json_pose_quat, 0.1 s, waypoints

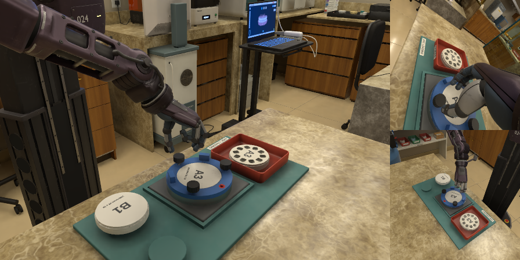R 453 -153 96, 0 -1 -100, 79 61 -1, 39, tips 13 13 105, 20 65 105, 5 65 105, -8 34 55, -18 33 50. Base. Camera 699 -678 427, -34 82 -45, 92 39 0
{"arm": {"position": [0.453, -0.153, 0.096], "rotation": [0.000, 0.441, 0.897, -0.006], "gripper": 0.039, "thumb": [0.013, 0.013, 0.105], "index": [0.020, 0.065, 0.105], "middle": [0.005, 0.065, 0.105], "ring": [-0.008, 0.034, 0.055], "little": [-0.018, 0.033, 0.050]}, "base": [0.000, 0.000, 0.000]}

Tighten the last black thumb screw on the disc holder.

{"arm": {"position": [0.444, -0.155, 0.095], "rotation": [0.001, 0.377, 0.926, -0.005], "gripper": 0.040}}
